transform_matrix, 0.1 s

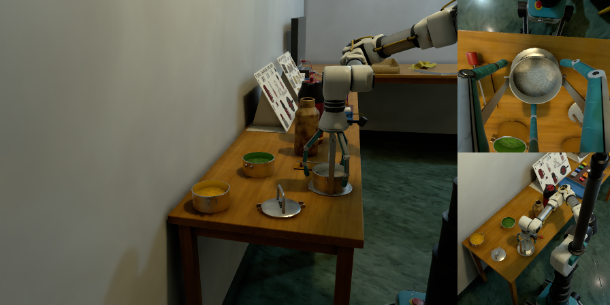R 382 -61 43, -1 0 -100, 44 90 0, 129, tips 0 -70 199, 61 36 200, -62 36 200. Camera 333 1051 523, 30 -89 -35, -95 -31 -4
matrix: -0.900 0.436 -0.011 0.382 0.436 0.900 0.002 -0.061 0.011 -0.003 -1.000 0.043; gripper: 0.129; thumb: 0.000 -0.070 0.199; index: 0.061 0.036 0.200; middle: -0.062 0.036 0.200

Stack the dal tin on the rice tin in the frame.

matrix: -0.900 0.436 -0.011 0.382 0.436 0.900 0.002 -0.060 0.010 -0.003 -1.000 0.068; gripper: 0.138; thumb: 0.000 -0.075 0.199; index: 0.065 0.038 0.200; middle: -0.065 0.038 0.200
